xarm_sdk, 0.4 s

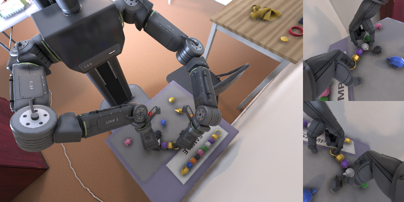R 525 -1 25, 5 17 -99, 95 -32 -1, 21, tips 13 16 105, 13 63 105, 5 37 62, -9 34 55, -18 33 50. L 567 85 18, -24 -4 -97, -36 93 5, 27, tips 13 -12 105, 12 -66 106, 5 -37 62, -9 -34 55, -18 -33 50. Base. Camera 660 -50 711, -42 19 -89, 57 82 -9
right.set_servo_cartesian([524.8, -1.3, 25.1, -179.5, -9.9, 71.2])
right.set_gripper_position(218)
right.move_thumb(12.6, 16.5, 104.5)
right.move_index(12.6, 62.6, 105.4)
right.move_middle(4.9, 36.8, 62.0)
right.move_ring(-8.5, 34.0, 55.4)
right.move_little(-17.8, 33.3, 49.8)
left.set_servo_cartesian([567.1, 84.9, 17.9, 177.0, -14.0, -158.3])
left.set_gripper_position(280)
left.move_thumb(12.7, -12.4, 104.5)
left.move_index(12.4, -66.5, 105.6)
left.move_middle(5.3, -36.5, 62.3)
left.move_ring(-8.8, -34.1, 55.3)
left.move_little(-18.1, -32.8, 50.0)
base.move(0.0, 0.0, 0.0)

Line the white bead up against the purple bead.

right.set_servo_cartesian([524.9, -0.8, 17.4, -179.9, -10.0, 71.3])
right.set_gripper_position(119)
right.move_thumb(12.7, 22.9, 104.6)
right.move_index(12.7, 55.1, 105.4)
right.move_middle(4.9, 36.9, 62.1)
right.move_ring(-8.6, 34.1, 55.1)
right.move_little(-18.3, 33.4, 49.1)
left.set_servo_cartesian([567.3, 84.7, 18.0, 177.0, -14.0, -158.3])
left.set_gripper_position(283)
left.move_thumb(12.8, -12.4, 104.5)
left.move_middle(5.3, -36.5, 62.4)
left.move_ring(-8.9, -34.6, 55.2)
left.move_little(-17.7, -32.8, 49.6)
base.move(-0.1, -0.3, 0.0)
